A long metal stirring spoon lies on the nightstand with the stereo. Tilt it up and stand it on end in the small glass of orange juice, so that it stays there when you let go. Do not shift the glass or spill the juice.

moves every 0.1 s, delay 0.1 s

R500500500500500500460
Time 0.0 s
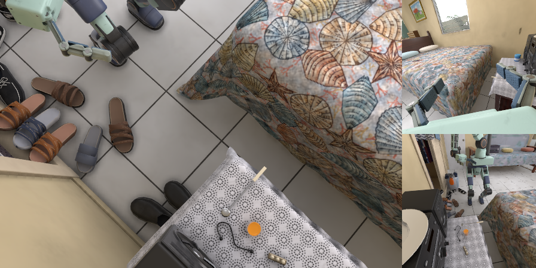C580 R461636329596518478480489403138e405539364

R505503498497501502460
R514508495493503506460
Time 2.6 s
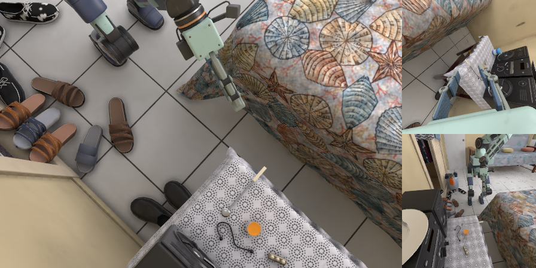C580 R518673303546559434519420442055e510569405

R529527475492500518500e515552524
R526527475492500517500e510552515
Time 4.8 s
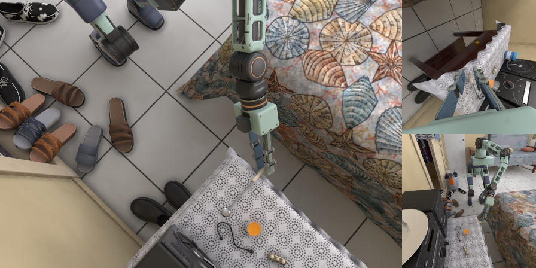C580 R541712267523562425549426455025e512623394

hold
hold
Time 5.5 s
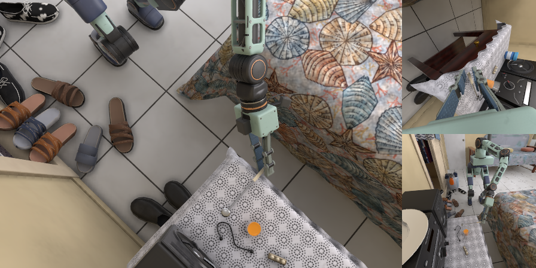C580 R541713267524562425549426455009e512624393

hold
hold
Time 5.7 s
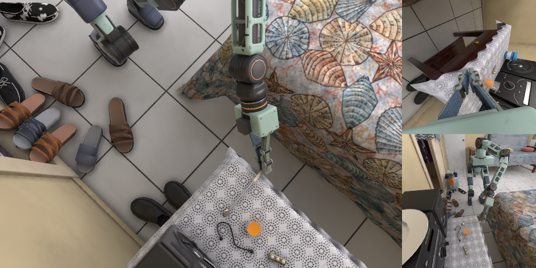C580 R542713267524561425549426455003e512624393

hold
hold
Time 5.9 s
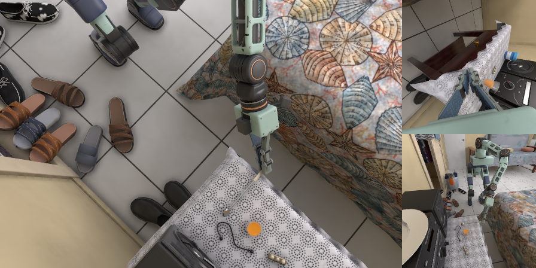C580 R542713267524561425549426455002e512624393

R503491498502503496500
R506480495503506492500
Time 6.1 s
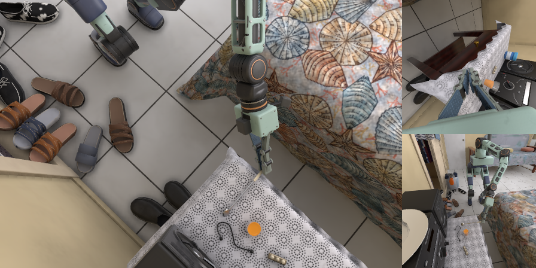C580 R542711266524561425547425454002e512623393

R507469491505508489500
R507464489506510487500
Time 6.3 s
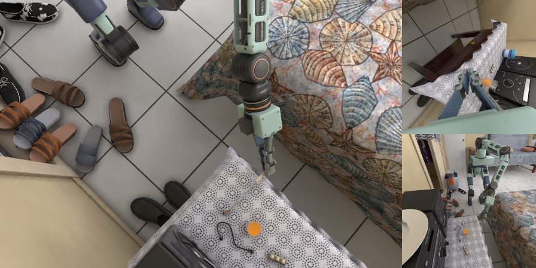C580 R544705265524562425538423449002e512615390

R507462488506510486500
R507462487506510486500
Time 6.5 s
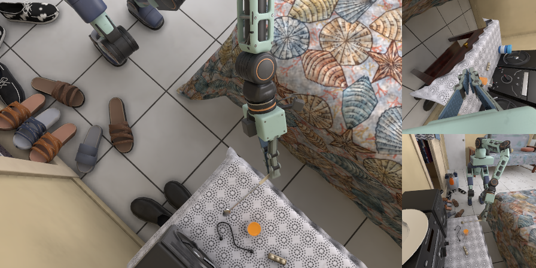C580 R545697262525562426526422443002e511604385

R506464485506510486500
R506465484506510486500
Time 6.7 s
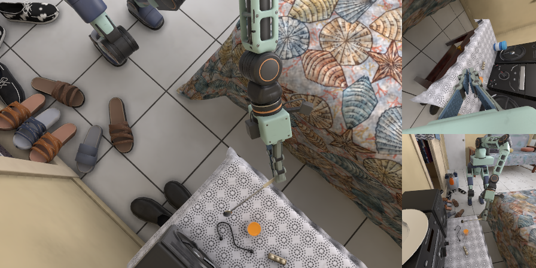C580 R546689259526563427513423438002e508595379

R504467483506510485500
R504467483506510485500
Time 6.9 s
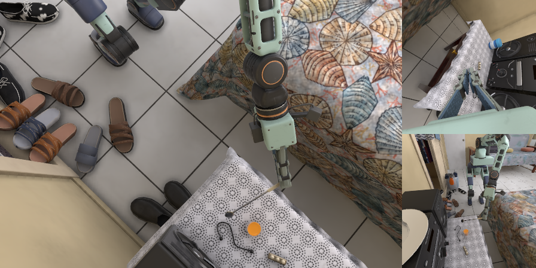C580 R547682255527563427499425434002e503587373

R503469482506510486500
R503470481506510486500
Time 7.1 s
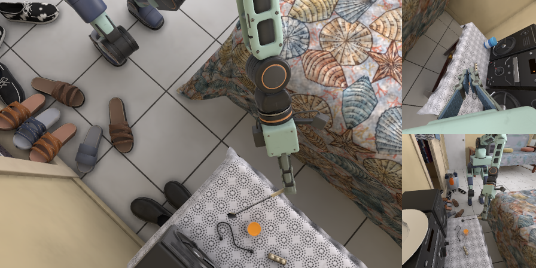C580 R548675251528563428486428432002e497581367

R501473480506510485500
R501475480506510485500
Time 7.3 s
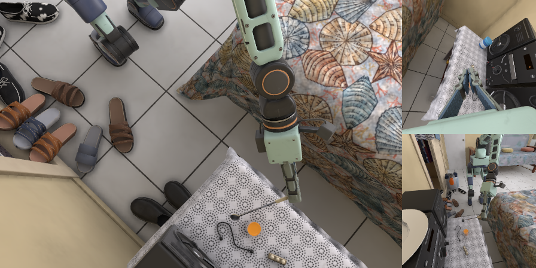C580 R548669247530563429473434430002e490577361

R500477480506510486500
R499479479506510486500
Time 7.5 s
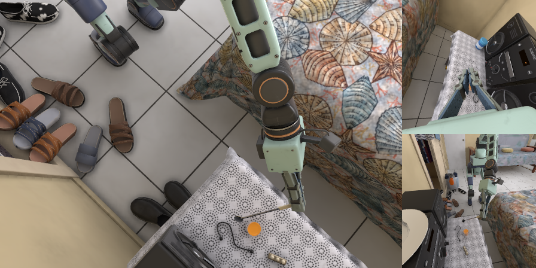C580 R548664243531563429461441430002e484576356

R498481479505510485500
R497484479505510485500
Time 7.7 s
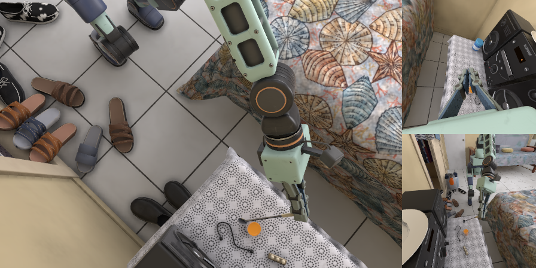C580 R547659238532563429449448431002e479577352

R497486480506510486500
R495488479506511486500
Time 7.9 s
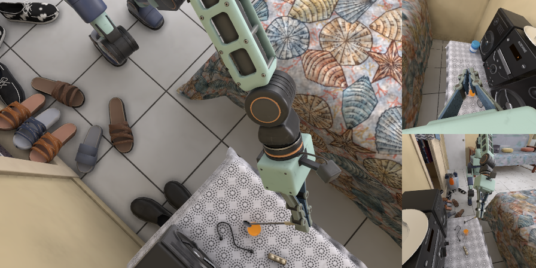C580 R546656234534563430439457433002e475579349

R493490480505511485500
R492493481505510485500
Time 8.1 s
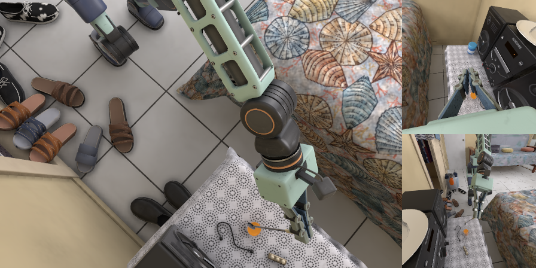C580 R545654229534562429429468437002e473582346

R490495482505510486500
R488497484506510486500
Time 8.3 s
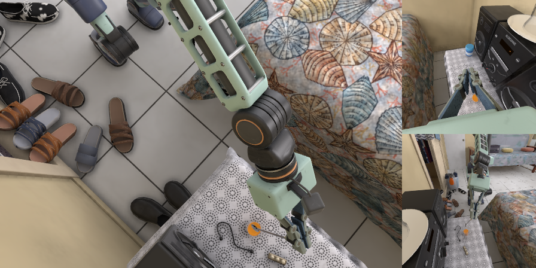C580 R543653225536561429422478442002e470584344

R487498486505509487500e486508491
R486500488504509488500e485506491
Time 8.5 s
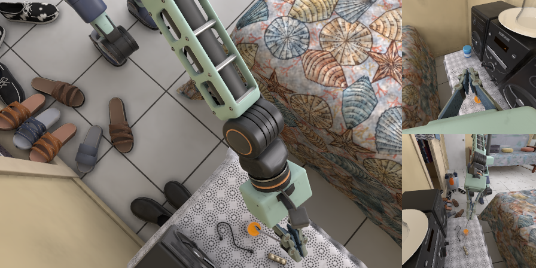C580 R540652222537560429416489447002e467586342

R488501492503507491500e489502494
R491501495502505493500
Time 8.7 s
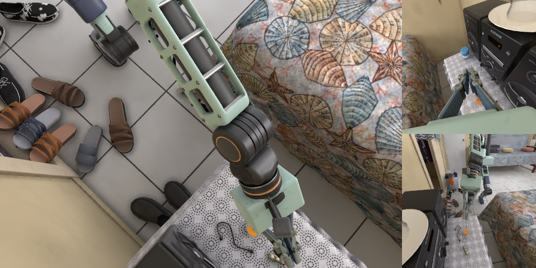C580 R537653220537559429413496451002e465587341

R495500498
R498500499501501499500
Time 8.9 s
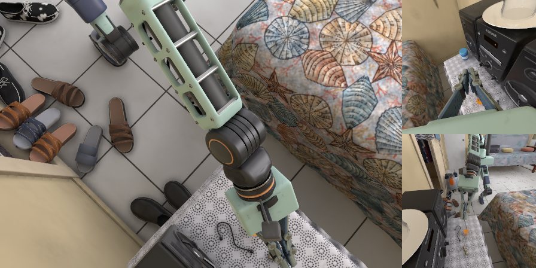C580 R536653220538559428412499453002e464587341

hold
hold
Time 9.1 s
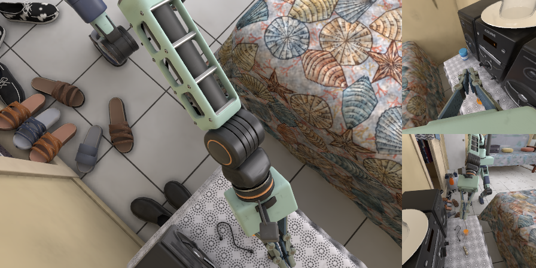C580 R536653220538559429412500453002e464587340

R500506500
R499511500
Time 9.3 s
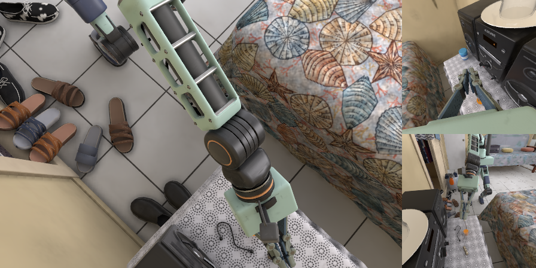C580 R536653220538559429412500453002e464587340

R498517499
R498520499
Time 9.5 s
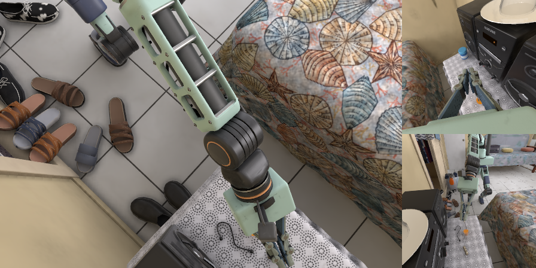C580 R535657219537559429412500453002e464589340

R499522499
R500521500
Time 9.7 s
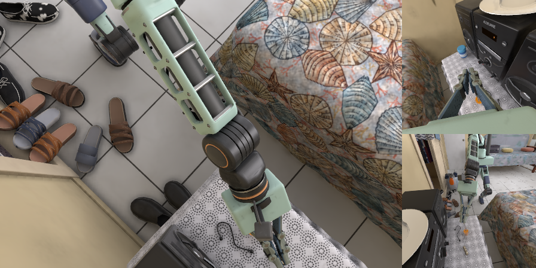C580 R535662219538559429412500453002e464593340

R500518501
R500515501500501500500
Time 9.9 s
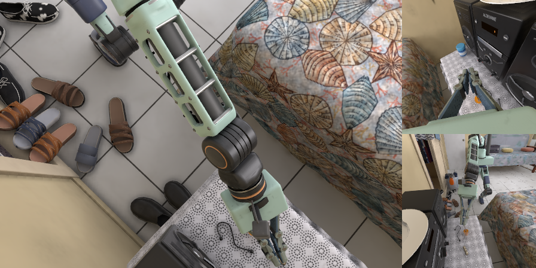C580 R535666219538559429412500453002e465595340

R500511500
R500508500
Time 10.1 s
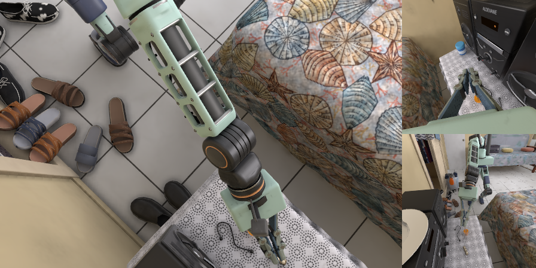C580 R535668219537559428411500454002e466597340

R499506500
R500504500
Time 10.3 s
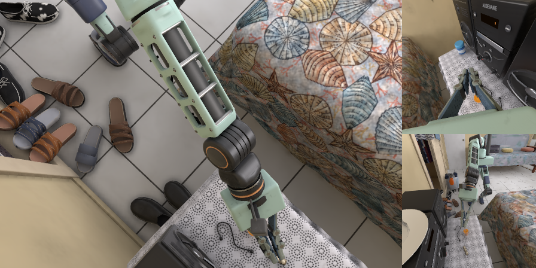C580 R535670219537559428411500454002e466598340

hold
hold
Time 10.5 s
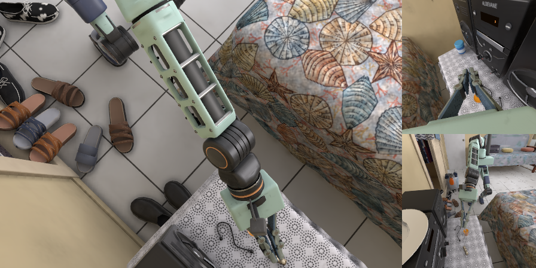C580 R535670219537559428411500454002e466598340

R500500500
hold
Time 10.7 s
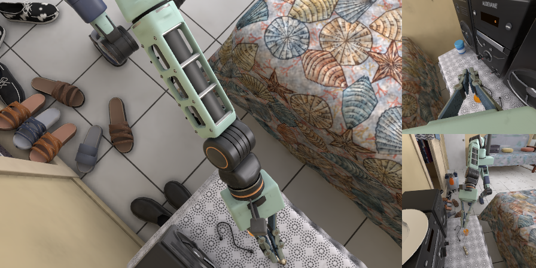C580 R535670219537559428411500454002e466599340

R500500500500500500533
hold
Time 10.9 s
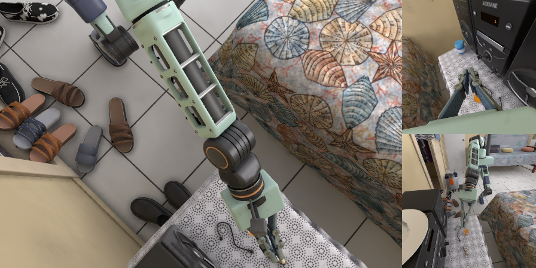C580 R535670219537559428411500454003e466599340

hold
hold
